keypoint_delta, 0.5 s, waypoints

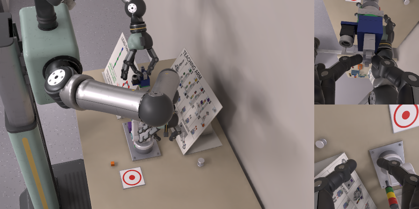R 67 1232 1045, -1 100 0, -100 -1 -3, 31, tips 0 -25 145, 23 98 133, 0 24 147, -23 101 131. L -19 973 1140, 15 84 -52, 96 0 28, 12, tips 0 17 143, 23 -78 145, 0 -14 144, -23 -77 145. Base. Camera 1432, 2 71 71, 100 -3 0

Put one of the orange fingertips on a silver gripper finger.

R500500501504500499495500499t500500499i500504496m500500500r500503497 L509469589501505505484505505t500504501i500485492m500494502r500485492 B500500500
